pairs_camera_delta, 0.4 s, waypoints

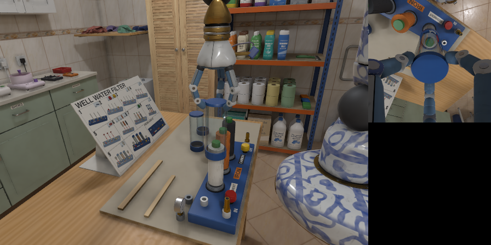R 81 -51 583, 5 92 40, -36 39 -85, 50, tips 0 -33 146, 29 17 146, -29 16 146. Base. Camera 1308, -4 -91 -41

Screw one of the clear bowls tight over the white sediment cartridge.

position x=+5 y=+68 z=+31 rotation rx=+0.0 ry=+0.0 rz=+0.1 grip=-15 thumb thumb_x=+0 thumb_y=+17 thumb_z=-6 index index_x=-22 index_y=-13 index_z=-9 middle middle_x=+21 middle_y=-11 middle_z=-9 | base forward=+0 left=+0 turn_left=+0.0
